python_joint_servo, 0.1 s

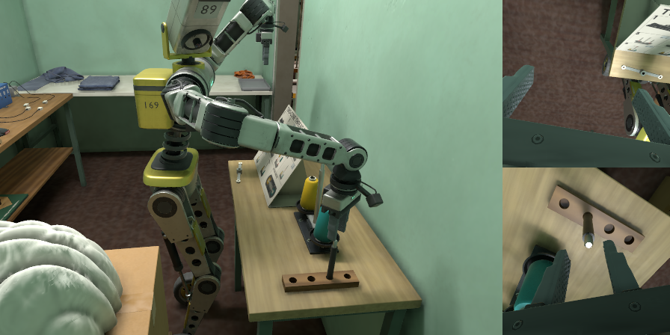R joints 107 66 -124 82 -81 73 54, 456 -447 170, 0 0 -100, -67 -75 0, 38. L joints 137 -12 99 98 -136 -87 -81, 313 463 436, 0 0 -100, 0 -100 0, 110. Torso joints 458. Base. Camera 218 -1150 689, 2 90 -44, 100 -2 2
right.servo_j([1.864, 1.158, -2.158, 1.438, -1.406, 1.276, 0.949])
right.gripper.move(0.038)
left.servo_j([2.397, -0.206, 1.731, 1.705, -2.374, -1.514, -1.406])
left.gripper.move(0.110)
torso.move(0.458)
base.move(0.000, 0.000, 0.000)

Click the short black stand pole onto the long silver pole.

right.servo_j([1.854, 1.161, -2.159, 1.427, -1.409, 1.266, 0.937])
